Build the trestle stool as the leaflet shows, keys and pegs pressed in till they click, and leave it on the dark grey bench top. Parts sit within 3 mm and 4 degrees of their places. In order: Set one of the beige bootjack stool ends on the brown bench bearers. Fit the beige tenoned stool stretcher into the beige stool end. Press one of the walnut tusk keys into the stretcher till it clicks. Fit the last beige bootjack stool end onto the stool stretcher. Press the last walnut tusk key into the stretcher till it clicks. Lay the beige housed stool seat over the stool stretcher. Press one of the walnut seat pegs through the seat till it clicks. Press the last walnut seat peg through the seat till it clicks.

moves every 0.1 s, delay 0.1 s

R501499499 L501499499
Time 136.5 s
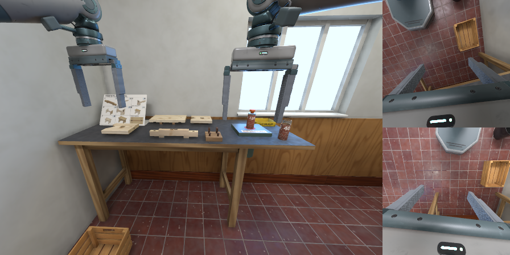C519 R540526337500600500402500519128e592476272 L425520359500600500402500519128e389481287 E511519

E496510
E485535
E471568
E459596
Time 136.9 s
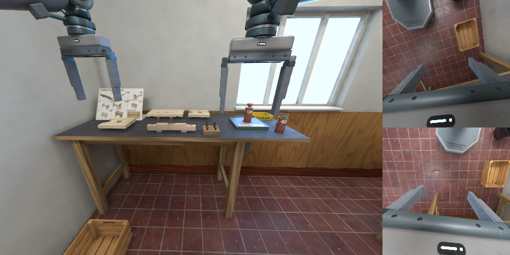C524 R537524339500600500401500516128e590475275 L421519357500600500401500516128e387479284 E509523

E453609
E456602
E468575
hold
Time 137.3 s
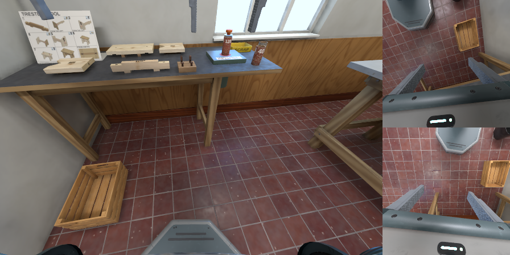C548 R515515347500600500400500497128e580465294 L398510343500600500400500497128e379470265 E498548

hold
hold
hold
hold
hold
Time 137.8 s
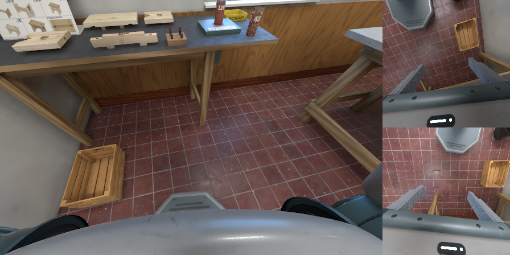C554 R510514349500600500400500493128e577464299 L393508340500600500400500493128e377468261 E496554

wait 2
R501500498
hold
Re501497502 Le498497501
hold
Re502493503 L501499498e496494500
Re503493504 L501500498e496493500
Re503491504 Le495491500
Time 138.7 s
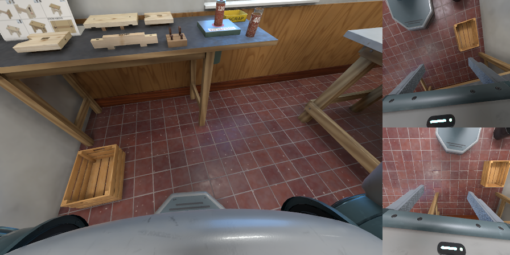C554 R510515349500600500400500493128e577464299 L393509340500600500400500493128e377469261 E496554

Re504491504 Le495491501
Re504490504 Le495490501
Re504489505 Le494489501
R501500499e504487505 Le493488501
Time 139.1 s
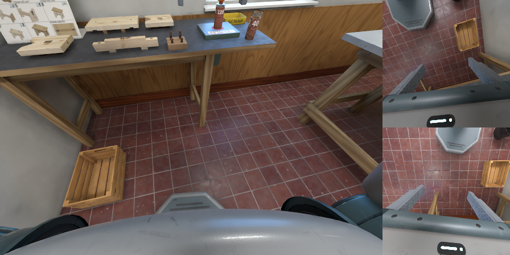C554 R510520349500600500400500493128e579465300 L393514340500600500400500493128e375470260 E496554

Re504486506 Le493487501
Re504485506 Le493486501
Re504484506 Le492485501
R502500499e504483506 Le492485501
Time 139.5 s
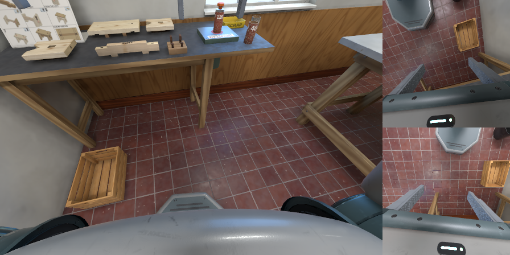C554 R510526349500600500400500493128e580467301 L393520340500600500400500493128e373472259 E496554

Re504482507 Le492484501
Re504482507 Le492483502
R501499499e504481508 Le492482502
Re504480508 Le491482502
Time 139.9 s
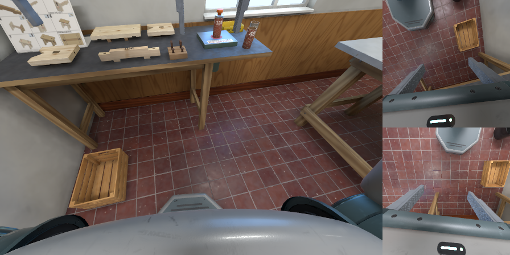C554 R510533349500600500400500493128e582468302 L393527340500600500400500493128e370475259 E496554

Re503480509 Le491481503
Re503480509 Le492481503
Re502480509 Le492481503
Re502480509 L501499499e492481504
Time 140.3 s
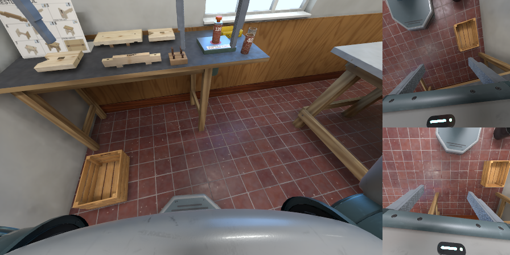C554 R510542349500600500400500493128e583470305 L393536340500600500400500493128e367478259 E496554

Re501480509 Le492481504
Re501480510 Le493481505
Re501480510 Le493481505
Re500480510 Le493480505
